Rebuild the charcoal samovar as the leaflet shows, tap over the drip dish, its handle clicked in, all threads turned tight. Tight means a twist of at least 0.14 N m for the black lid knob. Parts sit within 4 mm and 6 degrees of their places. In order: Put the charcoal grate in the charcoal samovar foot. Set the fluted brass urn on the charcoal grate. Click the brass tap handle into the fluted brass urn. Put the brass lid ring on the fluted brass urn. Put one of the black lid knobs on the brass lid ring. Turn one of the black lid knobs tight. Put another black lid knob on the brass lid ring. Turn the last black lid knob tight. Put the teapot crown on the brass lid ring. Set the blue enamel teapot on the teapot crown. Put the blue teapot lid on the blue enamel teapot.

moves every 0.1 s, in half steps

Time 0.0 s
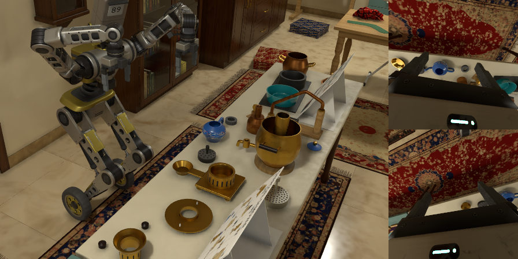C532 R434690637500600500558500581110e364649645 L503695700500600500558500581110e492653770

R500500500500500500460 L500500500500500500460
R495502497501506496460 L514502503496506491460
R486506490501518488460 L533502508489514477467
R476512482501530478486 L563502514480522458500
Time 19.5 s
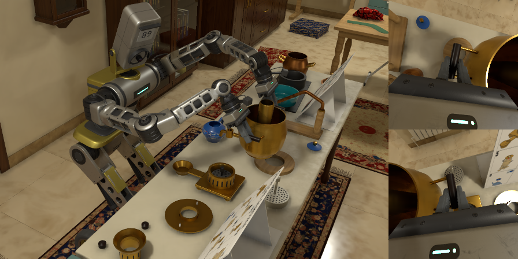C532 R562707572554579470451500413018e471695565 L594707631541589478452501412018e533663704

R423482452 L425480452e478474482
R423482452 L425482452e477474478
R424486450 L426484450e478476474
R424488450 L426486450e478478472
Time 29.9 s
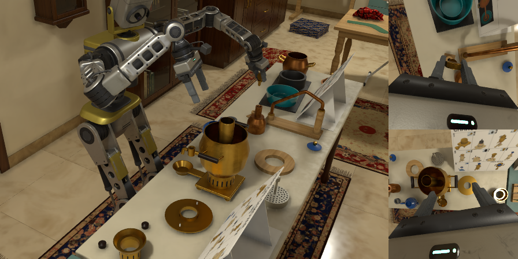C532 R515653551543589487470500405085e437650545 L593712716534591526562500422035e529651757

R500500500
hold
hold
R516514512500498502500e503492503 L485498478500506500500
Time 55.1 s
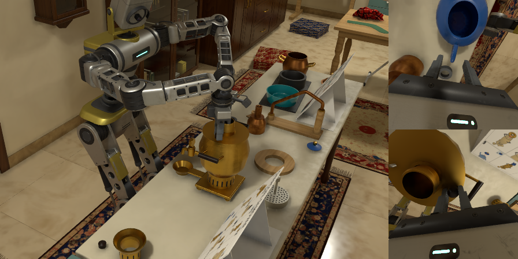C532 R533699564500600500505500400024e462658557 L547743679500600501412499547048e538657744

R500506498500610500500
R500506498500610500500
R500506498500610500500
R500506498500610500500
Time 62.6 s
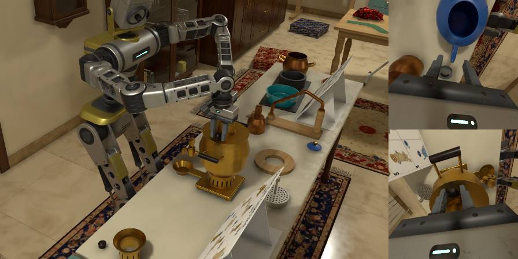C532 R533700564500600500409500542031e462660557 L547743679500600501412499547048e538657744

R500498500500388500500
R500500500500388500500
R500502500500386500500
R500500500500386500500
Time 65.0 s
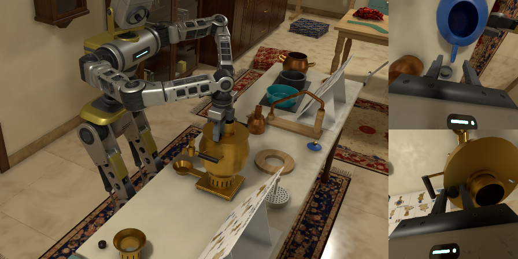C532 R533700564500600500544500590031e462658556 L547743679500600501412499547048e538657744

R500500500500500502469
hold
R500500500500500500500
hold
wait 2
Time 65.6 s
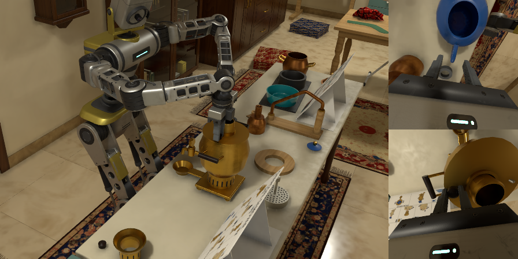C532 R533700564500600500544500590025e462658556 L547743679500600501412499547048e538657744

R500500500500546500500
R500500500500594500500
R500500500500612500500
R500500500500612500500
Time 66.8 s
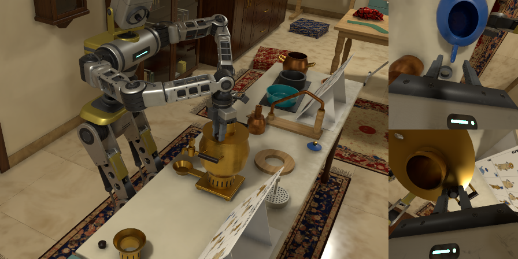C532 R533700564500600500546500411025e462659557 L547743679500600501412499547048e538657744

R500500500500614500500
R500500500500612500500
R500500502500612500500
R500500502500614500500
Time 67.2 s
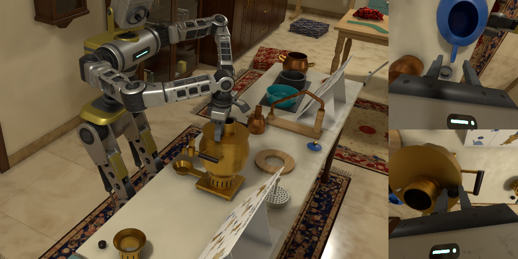C532 R533700563500600500474500403025e462659557 L547743679500600501412499547048e538657744

R500500500500614500500
R500500500500614500500
R500500500500614500500
R500500500500612500500
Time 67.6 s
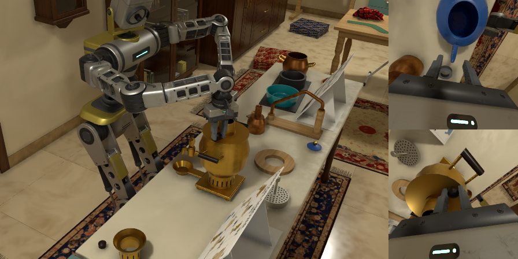C532 R533700564500600500407500464025e462660557 L547743679500600501412499547048e538657744

R500500500500612500500
R500500500500614500500
R500500500500614500500
R500500500500606500510
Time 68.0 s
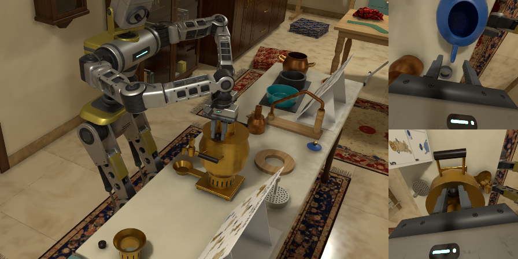C532 R533700564500600500411500545025e462660557 L547743679500600501412499547048e538657744

R500498500500566500506
R500500500500524500500
R500500500
R500500500500492500500
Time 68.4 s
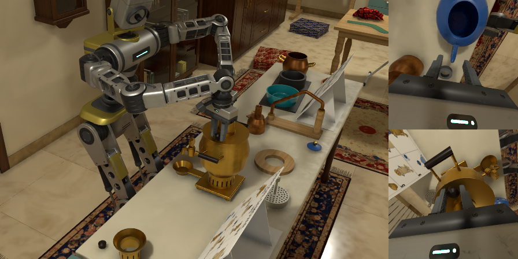C532 R533700564500600500428500569031e462660557 L547743679500600501412499547048e538657744

R500500500500454500500
R500500500500412500500
R500500500500390500500
R500500500500388500500
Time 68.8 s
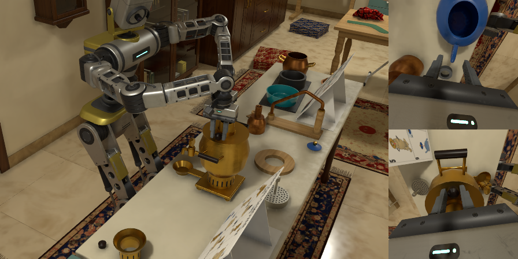C532 R533700564500600500403500523031e462660557 L547743679500600501412499547048e538657744

R500500500500388500500
R500500500500386500500
R500500498500386500500
R500500498500388500500
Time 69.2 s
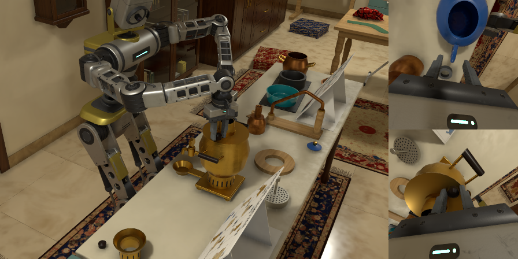C532 R533700564500600500418500443031e462660557 L547743679500600501412499547048e538657744

R500500500500388500500
R500500502500386500500
R500500502500386500500
R500500500500386500500
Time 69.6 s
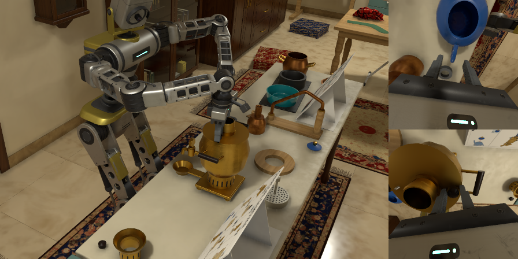C532 R533700564500600500487500401031e462659557 L547743679500600501412499547048e538657744

R500500500500388500500
R500500500500388500500
R500500500500386500500
R500500500500386500500
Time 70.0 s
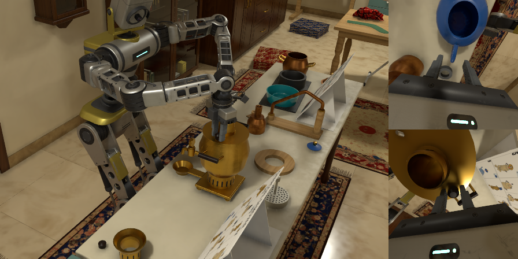C532 R533700564500600500565500424031e462659557 L547743679500600501412499547048e538657744

R500500500500388500500
R500500500500388500500
R500500498500386500500
R500500498500386500500
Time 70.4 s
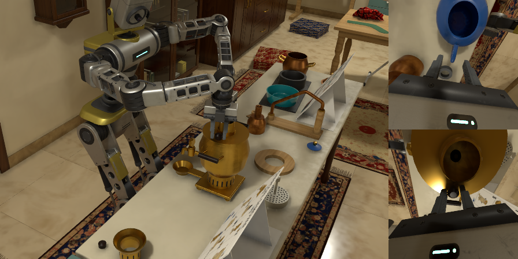C532 R533700564500600500600500498031e462659557 L547743679500600501412499547048e538657744

R500500500500388500500
R500500500500388500500
R500500500500386500500
R500500500500394500500
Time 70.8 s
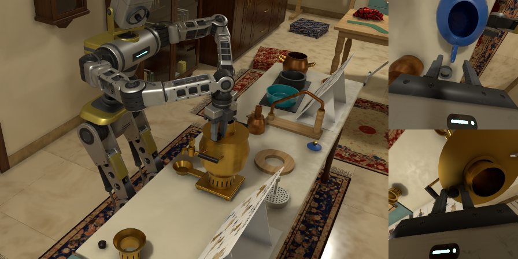C532 R533700564500600500569500573031e462658556 L547743679500600501412499547048e538657744

R500500500500434500500
R500498500500476500500
hold
R500500500500500500469
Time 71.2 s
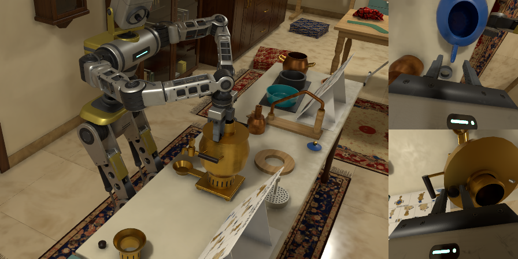C532 R533700564500600500544500590031e462658556 L547743679500600501412499547048e538657744

hold
hold
hold
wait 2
R500500500500544500500
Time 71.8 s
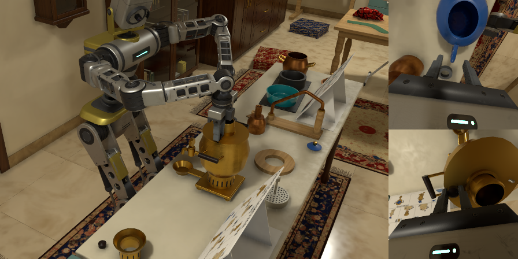C532 R533700564500600500544500590025e462658556 L547743679500600501412499547048e538657744

R500500500500590500500
R500500500500608500500
R500500500500608500500
R500500500500608500500
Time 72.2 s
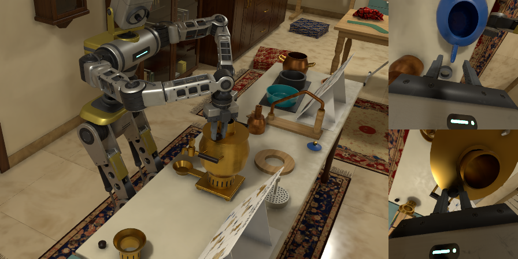C532 R533700563500600500596500529025e462658556 L547743679500600501412499547048e538657744

R500500500500608500500
R500500500500610500500
R500500500500610500500
R500500500500608500500
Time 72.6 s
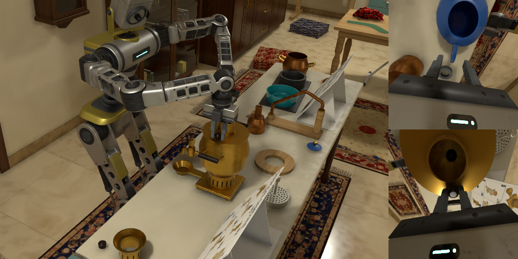C532 R533700563500600500587500451025e462659557 L547743679500600501412499547048e538657744

R502500500500608500500
R502500500500610500500
R500500502500610500500
R500500502500608498500
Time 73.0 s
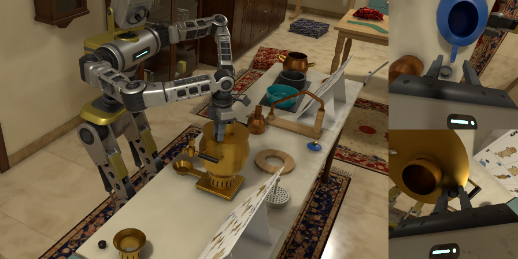C532 R533700564500600500525500403025e462659557 L547743679500600501412499547048e538657744

R500500500500608498500
R500500500500608500500
R500500500500610500500
R500500500500610500500
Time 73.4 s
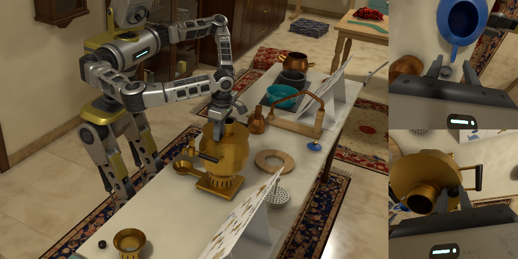C532 R533700564500600500447500415025e462660557 L547743679500600501412499547048e538657744

R500500500500608500500
R500500500500608500500e500496500
R500500500500610500500
R500500500500610500500
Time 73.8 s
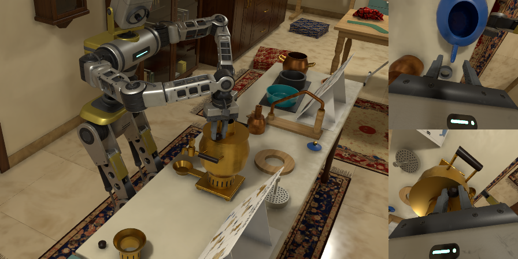C532 R533700564500600500402500479025e462659557 L547743679500600501412499547048e538657744

R500500500500608500500
R500500500500608500500
R500500500500610500500
R500500500500610500500
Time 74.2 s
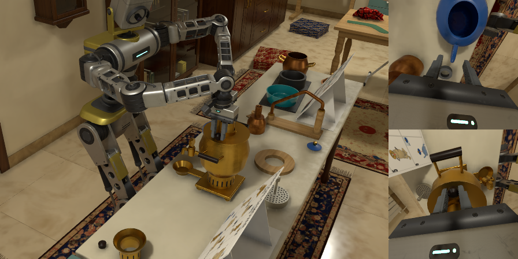C532 R532700564500600500417500555024e462660557 L547743679500600501412499547048e538657744

R500500498500602500500
R500500498500566500500
hold
hold
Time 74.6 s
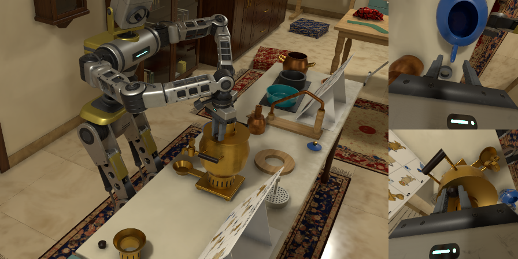C532 R532700564499600500443499582025e462660557 L547743679500600501412499547048e538657744

hold
R503500495500488498500
R504500493500474498500
R501500494498478500500
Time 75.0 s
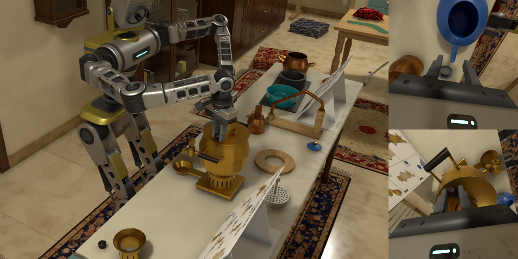C532 R533700563500600500435500576025e462660557 L547743679500600501412499547048e538657744

hold
hold
R500500500500498500510
R500500500500498500509
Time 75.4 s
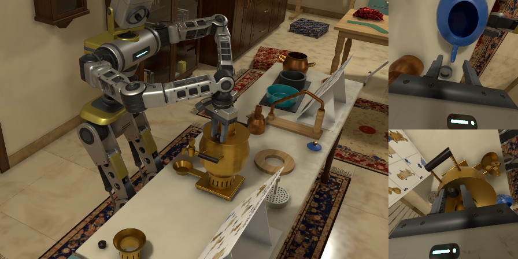C532 R533700563500600500433500574034e462660557 L547743679500600501412499547048e538657744

hold
hold
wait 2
R496476499
R488458491500496500500
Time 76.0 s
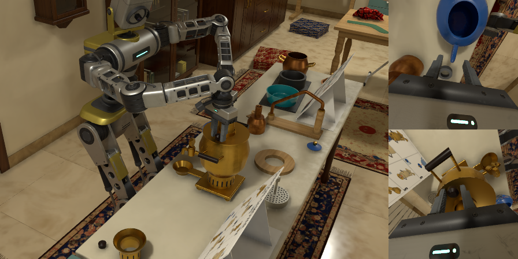C532 R532699563500600500433500574033e462659557 L547743679500600501412499547048e538657744

R463470466502482500500
R434502442502470500500
R419524428502464499500
R419536430502462499522
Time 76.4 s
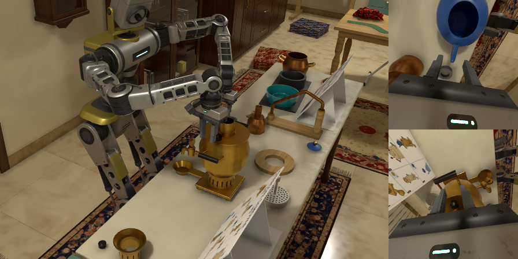C532 R520697552501600501420500560033e450660549 L547743679500600501412499547048e538657744

R420542432502462500500
R420546432500462500500
R420548432500462500500
R422550435502462500500
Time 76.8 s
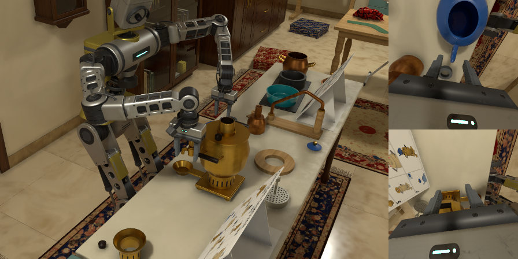C532 R503707538501600502406500535055e432665542 L547743679500600501412499547048e538657744

R423552437502460500500
R421554439500460500500
R420554441498460500500
R418554440498458500500
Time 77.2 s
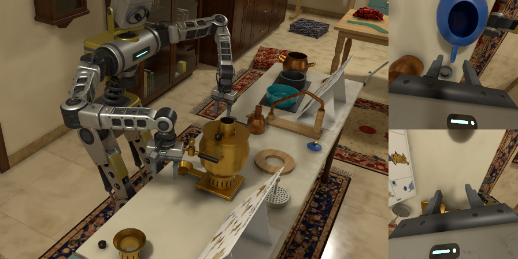C532 R486718525500600502400500507055e416668541 L547743679500600501412499547048e538657744

R418552442500456500500
R416550442500456500500e441496506
R414546441498458500500
R412542439498458500500
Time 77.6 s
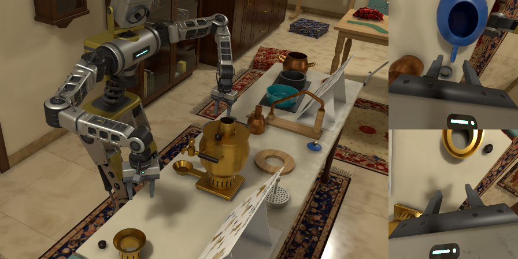C532 R468729512500600502403500475055e403668542 L547743679500600501412499547048e538657743

R412542439498456500500
R414542439498456500500
R415548444498458500500
R422554447498462500500
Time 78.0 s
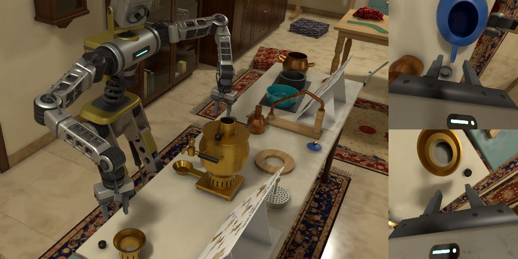C532 R449738499500600501416500446055e395667544 L547743679500600501412499547048e538657743

R444556461498474500500
R467552477498484500500
R486534490500492500500
hold
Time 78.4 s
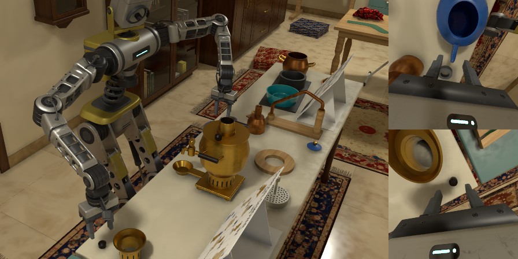C532 R440748494500600500424500435055e395670544 L547743679500600501412499547048e538657743

hold
hold
hold
R502520499500500500487
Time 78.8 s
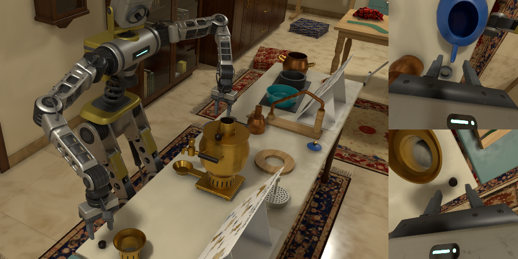C532 R440749494500600500424500435055e395670544 L547743679500600501412499547048e538657743

R502542499
R502554500
R500554500
R500542500498500500500
